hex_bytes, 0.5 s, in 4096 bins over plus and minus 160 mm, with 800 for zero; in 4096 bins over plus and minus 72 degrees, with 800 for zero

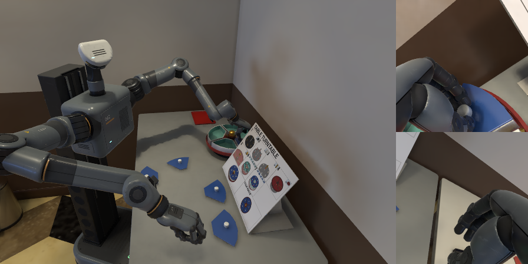R -14 638 479, 16 99 -2, 97 -16 -17, 26, tips 16 25 123, 25 68 124, 6 68 124, -13 40 67. L 265 735 1172, 4 100 -3, -98 3 -20, 12, tips 17 -31 123, 25 -60 125, 6 -58 124, -13 -42 57. Base. Camera 841, 1 51 86, 100 -2 0

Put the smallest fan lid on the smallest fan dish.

800800800800800800BA68008008008008008008008008008008008007FC800813800800800D517F58A882980778D81C8007AA81F7FC7F97FD800800800
